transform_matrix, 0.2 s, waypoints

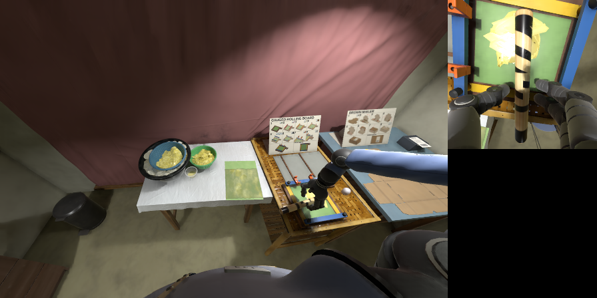R 450 -567 92, 0 0 -100, -99 -11 0, 48, tips 0 -36 176, 15 35 178, -15 35 178. Base. Camera 134 -23 935, 69 -10 -72, -16 -99 -1
matrix: 0.105 -0.994 0.000 0.450 -0.994 -0.105 -0.003 -0.567 0.003 0.000 -1.000 0.092; gripper: 0.048; thumb: 0.000 -0.036 0.176; index: 0.015 0.035 0.178; middle: -0.015 0.035 0.178
base: 0.000 0.000 0.000

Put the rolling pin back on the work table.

matrix: 0.110 -0.994 0.000 0.450 -0.994 -0.110 -0.002 -0.558 0.002 0.000 -1.000 0.062; middle: -0.015 0.034 0.178
base: 0.000 0.000 -0.001
